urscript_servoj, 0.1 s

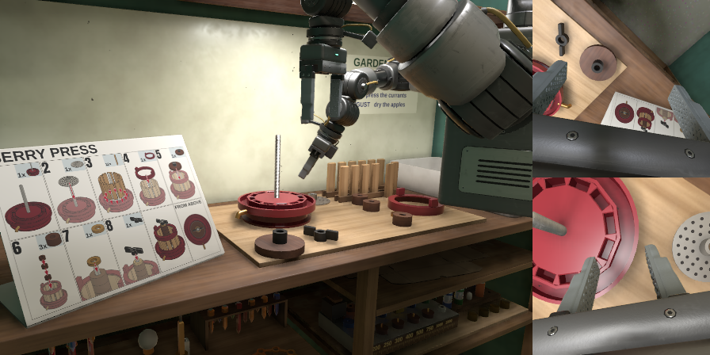R joints 102 39 -105 116 -65 -21 -33, 576 -219 936, 48 12 -87, 29 -96 2, 50. L joints 133 24 -91 128 -76 41 -161, 363 134 1132, 0 0 -100, 0 100 0, 110. Torso joints 692. Base. Camera 14 876 1169, 53 -83 -20, -84 -54 2
servoj([1.7721, 0.6807, -1.8288, 2.0242, -1.1339, -0.3675, -0.5742]) # right
rq_move(138) # right
servoj([2.3214, 0.4128, -1.5912, 2.2381, -1.3252, 0.7081, -2.8014]) # left
rq_move(0) # left
set_torso([0.692])
set_base([0.000, 0.000, 0.0000])

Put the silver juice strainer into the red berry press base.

servoj([1.7300, 0.7415, -1.8526, 2.0468, -1.1309, -0.5113, -0.4785]) # right
set_base([0.000, 0.000, -0.0003])
